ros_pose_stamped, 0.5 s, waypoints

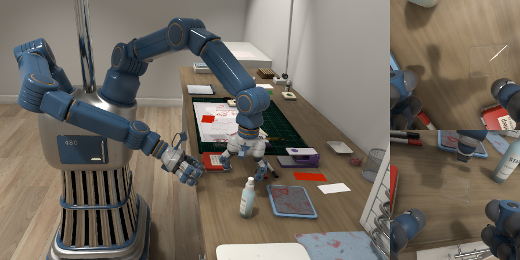R 439 410 800, 29 86 -42, 95 -23 20, 55, tips 0 -40 116, 15 38 117, -16 39 117. L 482 546 837, 0 0 -100, -35 -94 0, 70, tips 0 47 116, 15 -45 117, -15 -46 117. Camera 1245 309 1345, -89 10 -44, 8 99 5
right_pose: {position: {x: 0.4391, y: 0.4104, z: 0.8002}, orientation: {x: -0.628, y: -0.562, z: -0.469, w: 0.264}}
right_gripper: {position: 0.0553}
right_thumb: {thumb_x: 0.0000, thumb_y: -0.0396, thumb_z: 0.1157}
right_index: {index_x: 0.0151, index_y: 0.0379, index_z: 0.1170}
right_middle: {middle_x: -0.0156, middle_y: 0.0386, middle_z: 0.1172}
left_pose: {position: {x: 0.4820, y: 0.5459, z: 0.8366}, orientation: {x: -0.984, y: 0.178, z: -0.002, w: 0.000}}
left_gripper: {position: 0.0697}
left_thumb: {thumb_x: 0.0000, thumb_y: 0.0467, thumb_z: 0.1161}
left_index: {index_x: 0.0153, index_y: -0.0450, index_z: 0.1174}
left_middle: {middle_x: -0.0153, middle_y: -0.0460, middle_z: 0.1175}

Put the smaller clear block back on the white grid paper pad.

right_pose: {position: {x: 0.4204, y: 0.3494, z: 0.8142}, orientation: {x: -0.628, y: -0.563, z: -0.468, w: 0.264}}
right_gripper: {position: 0.0559}
right_thumb: {thumb_x: 0.0000, thumb_y: -0.0406, thumb_z: 0.1156}
right_index: {index_x: 0.0150, index_y: 0.0385, index_z: 0.1170}
right_middle: {middle_x: -0.0156, middle_y: 0.0389, middle_z: 0.1171}
left_pose: {position: {x: 0.4768, y: 0.5077, z: 0.8229}, orientation: {x: -0.987, y: 0.160, z: -0.001, w: 0.001}}
left_gripper: {position: 0.0692}
left_thumb: {thumb_x: 0.0000, thumb_y: 0.0472, thumb_z: 0.1161}
left_index: {index_x: 0.0153, index_y: -0.0456, index_z: 0.1174}
left_middle: {middle_x: -0.0154, middle_y: -0.0438, middle_z: 0.1175}
